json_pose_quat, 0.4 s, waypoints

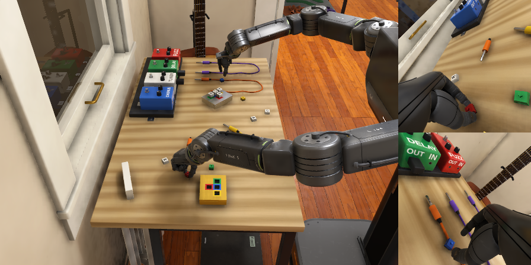R 548 -494 49, 0 -1 -100, 41 -91 1, 13, tips 13 21 104, 12 58 106, 5 37 62, -8 34 56, -18 33 50. L 659 63 16, 0 0 -100, -75 66 0, 4, tips 13 -26 105, 14 -50 107, 5 -37 63, -8 -34 55, -18 -33 50. Base. Camera 580 838 801, 4 -78 -63, -100 -4 -1
{"right": {"position": [0.548, -0.494, 0.049], "rotation": [0.004, 0.978, 0.210, 0.001], "gripper": 0.013, "thumb": [0.013, 0.021, 0.104], "index": [0.012, 0.058, 0.106], "middle": [0.005, 0.037, 0.062], "ring": [-0.008, 0.034, 0.056], "little": [-0.018, 0.033, 0.050]}, "left": {"position": [0.659, 0.063, 0.016], "rotation": [0.001, -0.413, 0.911, 0.001], "gripper": 0.004, "thumb": [0.013, -0.026, 0.105], "index": [0.014, -0.050, 0.107], "middle": [0.005, -0.037, 0.063], "ring": [-0.008, -0.034, 0.055], "little": [-0.018, -0.033, 0.050]}, "base": [0.000, 0.000, 0.000]}

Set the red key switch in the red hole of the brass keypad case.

{"right": {"index": [0.012, 0.057, 0.106]}, "left": {"position": [0.659, 0.063, 0.023], "rotation": [0.000, -0.416, 0.909, -0.003], "gripper": 0.000, "thumb": [0.014, -0.037, 0.102], "index": [0.015, -0.040, 0.103], "middle": [0.005, -0.037, 0.057], "ring": [-0.008, -0.034, 0.052], "little": [-0.017, -0.034, 0.047]}}
